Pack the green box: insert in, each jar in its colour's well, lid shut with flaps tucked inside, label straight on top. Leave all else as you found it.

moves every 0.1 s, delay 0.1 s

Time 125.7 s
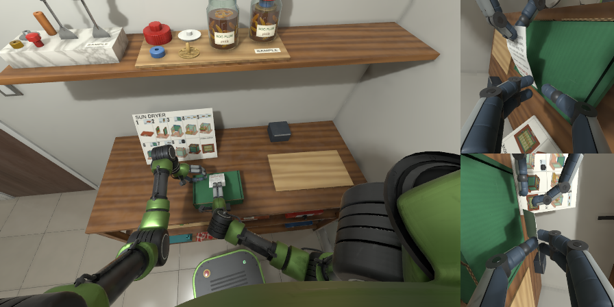C556 R485695340488526596497403526000t500494645i512507647m488508647e568654253 L466701355578562508443576470012t500515645i512486647m488486647e440648270

hold
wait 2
R500500499
Rt500507497m500492497
hold
R500500500
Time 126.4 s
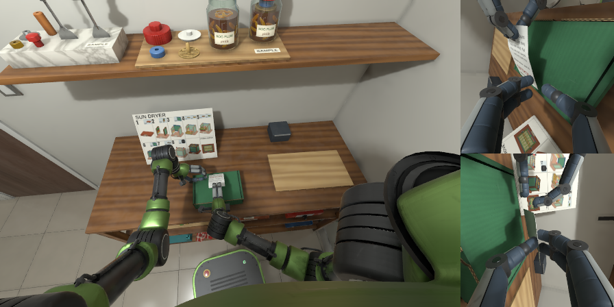C556 R485695339488526596496403526000t500494645i512507647m488507647e568654253 L466701355578562508443576470012t500515645i512486647m488486647e440648270

hold
hold
hold
R501507498
R501514497
R501519496496501500500
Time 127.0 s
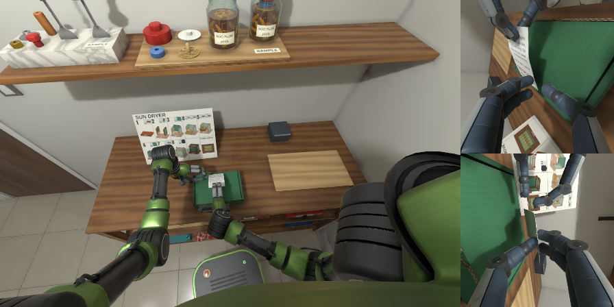C556 R485696340488526596497403526000t500494645i512507647m488507647e568654253 L466701355578562508443576470012t500515645i512486647m488486647e440648270

R501520495492501499500
R501520493488501499500
R500519493486500499500
R500513494488500499500
R500507496
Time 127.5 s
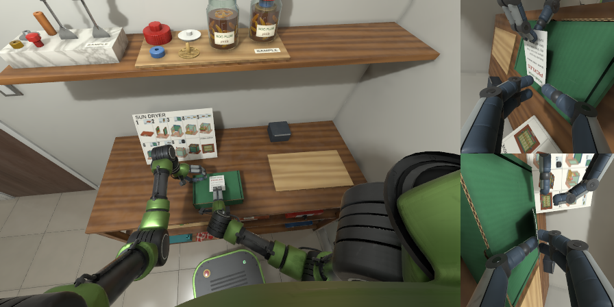C556 R485704338490536593496407536000t500494645i512507647m488507647e566654254 L466701355578562508443576470012t500515645i512486647m488486647e440648270

hold
hold
hold
L511501498
R501499500499500500500 L522502497
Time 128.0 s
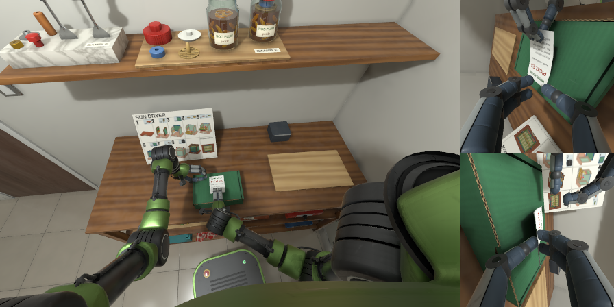C556 R485706337490542590495409542000t500494645i512507647m488507647e565654254 L466701355578562508443576470012t500515645i512486647m488486647e440648270

R501500500495500499500 L531503496
R501501501489500498500 L534504496
R500502501483500498500 L534504496
R499502501479500498500 L533505495
R499503501478500498500 L529506494
